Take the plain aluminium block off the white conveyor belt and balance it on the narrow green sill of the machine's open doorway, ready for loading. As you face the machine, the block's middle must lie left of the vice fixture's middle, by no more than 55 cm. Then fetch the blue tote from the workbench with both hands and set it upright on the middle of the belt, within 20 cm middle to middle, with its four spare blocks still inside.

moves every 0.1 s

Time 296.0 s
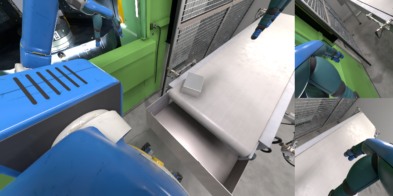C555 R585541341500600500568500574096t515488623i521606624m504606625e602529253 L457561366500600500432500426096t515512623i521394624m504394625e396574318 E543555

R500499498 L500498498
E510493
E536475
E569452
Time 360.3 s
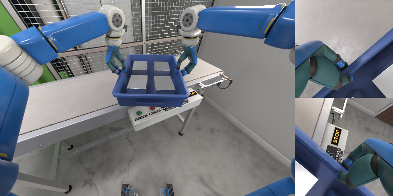C544 R537574371450587499587550498002t515540623i518556626m504557626e589517294 L467574372549587497587451498002t516461624i521444627m505444626e416533307 E500543

B538523578
B536521574
B533520569
B530518563
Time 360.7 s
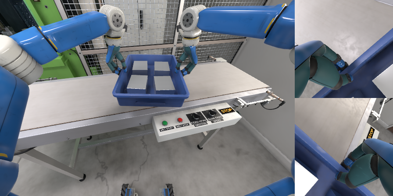C544 R537574371450587499587550498002t515540623i518556626m504557626e589517294 L467575372549587497587451498002t516461624i521444627m505444626e416532307 E500543

B529517559
B526514552
B522513546
B519511541
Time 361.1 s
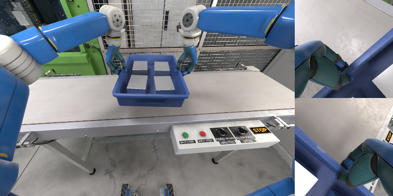C544 R537574371450587499587550498002t515540623i518556626m504556626e589517296 L467574372549587497587451498002t516461624i521444627m505444626e415533307 E500543

B517509534
B513507526
B510505519
B506503512
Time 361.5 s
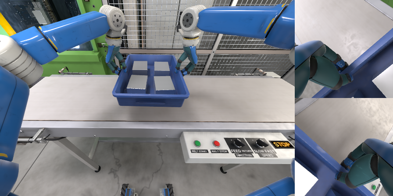C544 R537574371450587499587550498002t515540623i518556626m504556626e588517298 L467574373549587497587451498002t516461624i521444627m505444626e414533307 E500543

B503501506
hold
hold
hold
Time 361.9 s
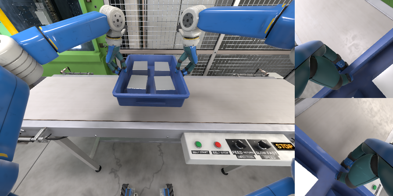C544 R537574371450587499587550498002t515540623i518556626m504556626e586517299 L467574373549587497587451498002t516461624i521444627m505444626e413533307 E500543

hold
hold
hold
hold
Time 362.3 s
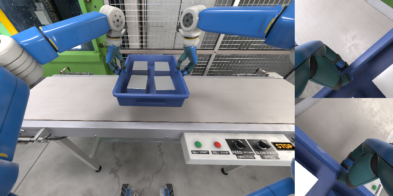C544 R537574371450587499587550498002t515540623i518556626m504556626e586517299 L467574373549587497587451498002t516461624i521444627m505444626e413533307 E500543

hold
hold
R504495494 L495495494
R504508497 L495507496
R503521500 L495520498
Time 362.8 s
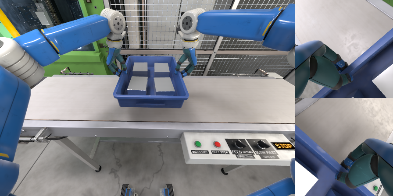C544 R537578372450587499587550498002t515540623i518556626m504556626e586519301 L467578373549587497587451498002t516461624i521444627m505444626e412535308 E500543

R503525502502500500500 L495524500502498499500
R503523500 L495523499
R503517497e498515508 L496517496
R504511494e498511506 L496510493
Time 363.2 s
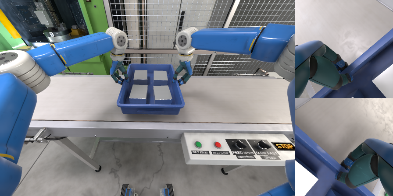C544 R537593373450587499587550499002t515540623i518556626m504557626e586526302 L467593375549587498587451499002t516461624i521444627m505444626e412542308 E500543

R504506492e497508506 L496505491
R503502492e498507504 L496501492
R503499493e497507505 L496498493
R503498494e497505504 L496497494
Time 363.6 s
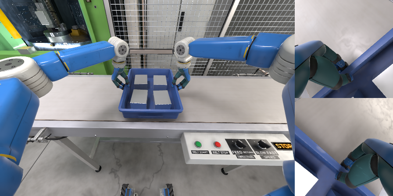C544 R537600374450587499587550499002t515540623i518556626m504557626e586529304 L467600375549587498587451499002t516461624i521444627m505444626e411545309 E500543

R503496494e497504504 L496496494
R503493493e498505504 L496492493
Re497505503
Re498502502
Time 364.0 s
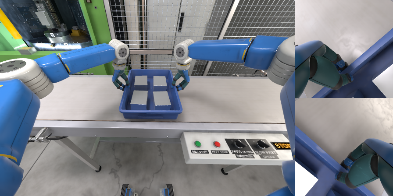C544 R537602375450587500587550499002t516539623i518555625m504556626e586530305 L467602376549587499587451499001t516461624i521445626m505444626e411546310 E500543

R503493494
hold
hold
R501501494t501512495i501490496m500495497 L498500494t501487495i499512496m499506498
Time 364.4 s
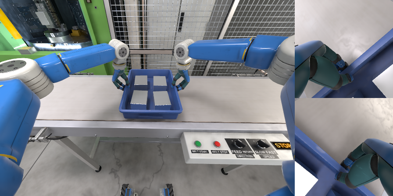C544 R537602375450587500587550499002t516539623i518555625m504556626e586530305 L467602376549587499587451499001t516461624i521445626m505444626e411546310 E500543

R502501494t500501500i500499500m500499500 L497500494t500499500i500501500m500501500
Rt500498500i500503500m500503500 Lt500502500i500497500m500497500
R503500495t499497500i499505500m500505501 L496500496t499503500i500496500m501495500
Rt499491500i499511500m500509500 Lt499509499i500488499m501488500
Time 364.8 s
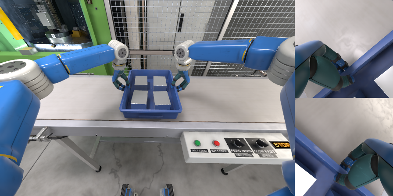C543 R538602376450587501587550499010t516534624i518559625m504559626e587531308 L466602377550587500587450498010t517466625i522441627m505441626e411547312 E500543

R503500497t499476500i501519500m500521500 L496501498t499523499i499475499m500482500
Rt499474499i502519500 L497500498t499528499i499481499
R502497499t500486500m500514500 L498497499t499515500i500489499m499487500
R503488499t500497500i502506500 L497488499t499503500
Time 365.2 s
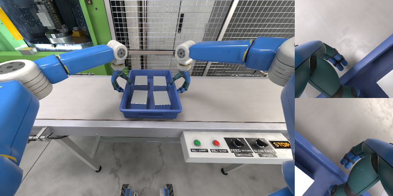C543 R539602376450587501587550499053t515511624i520579625m504579626e587531307 L465602377550587500587450499054t515490624i521420626m505422626e410547312 E500543

R505478498e500490497 L496478498m499496500
R506469495e502486494 L494469495
R507464491e505484491 L492464491
R509461481e512483485 L490460482
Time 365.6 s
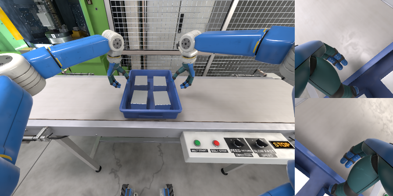C543 R541590374450587501587550499053t515513624i521580626m504581626e589526305 L463590375550587500587450499053t515487624i521420625m504420626e408543311 E500543

R511459471e519480479 L488459471e481479485
R512459463e523481474 L487459463e477478482
R512459461e522482473 L487459462e478475479
R510466466 L489466467e483476481
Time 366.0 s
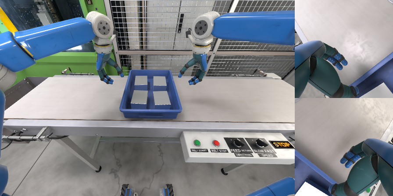C543 R546575361450587502587550499053t515513624i521580626m504581626e598518295 L458575362550587500587450499053t515487624i521420625m504420626e399534304 E500543

R507475475 L491474475e489482486
R504487487 L495487487e495491493
L498495496
hold
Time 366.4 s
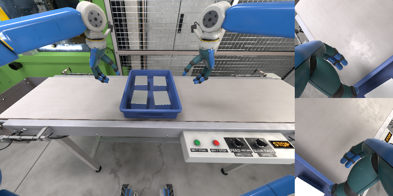C543 R548570356450587501587550499053t515513624i521580626m504581626e601515290 L456570357550587500587450499053t515487624i521420625m504420626e396529299 E500543

hold
R500498498 L500498498
hold
hold
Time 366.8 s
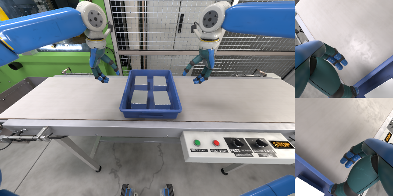C543 R548570356450587501587550499053t515513624i521580626m504581626e601515290 L456570357550587499587450499053t515487624i521420625m504420626e396529299 E500543

hold
hold
hold
hold
hold
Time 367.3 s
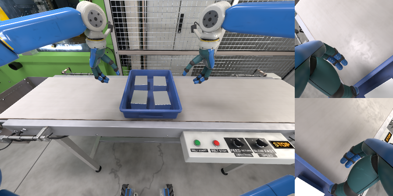C543 R548570356450587501587550499053t515513624i521580626m504581626e601515290 L456570357550587499587450499053t515487624i521420625m504420626e396529299 E500543

hold
hold
hold
hold
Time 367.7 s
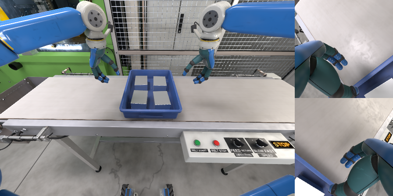C543 R548570356450587501587550499053t515513624i521580626m504581626e601515290 L456570357550587499587450499053t515487624i521420625m504420626e396529299 E500543

done
